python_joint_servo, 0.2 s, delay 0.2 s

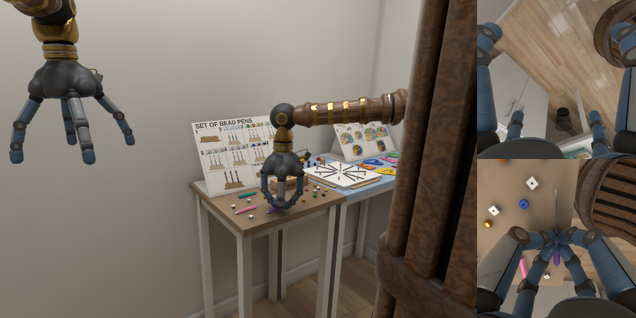R joints 52 10 -102 87 10 -84 -95, 429 37 833, 1 0 -100, -82 57 0, 10, tips 0 -15 177, 15 1 177, 1 15 178, -15 -1 177. L joints 107 61 -106 114 57 -89 117, 419 572 1090, 0 0 -100, 26 -97 0, 195, tips 0 110 179, 110 0 179, 0 -110 179, -110 0 179. Torso joints 658. Base. Camera -261 470 1225, 89 -37 -28, -39 -92 -2
right.servo_j([0.900, 0.179, -1.779, 1.515, 0.171, -1.471, -1.663])
right.gripper.move(0.010)
right.move_thumb(0.000, -0.015, 0.177)
right.move_index(0.015, 0.001, 0.177)
right.move_middle(0.001, 0.015, 0.178)
right.move_ring(-0.015, -0.001, 0.177)
left.servo_j([1.864, 1.063, -1.857, 1.992, 0.992, -1.546, 2.046])
left.gripper.move(0.195)
left.move_thumb(0.000, 0.110, 0.179)
left.move_index(0.110, 0.000, 0.179)
left.move_middle(0.000, -0.110, 0.179)
left.move_ring(-0.110, 0.000, 0.179)
torso.move(0.658)
base.move(0.000, 0.000, 0.000)

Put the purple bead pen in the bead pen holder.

right.servo_j([0.932, 0.378, -2.074, 1.705, -0.038, -1.534, -1.582])
right.gripper.move(0.001)
right.move_thumb(0.000, -0.013, 0.176)
right.move_index(0.011, -0.001, 0.175)
right.move_middle(-0.001, 0.011, 0.176)
right.move_ring(-0.011, 0.001, 0.175)
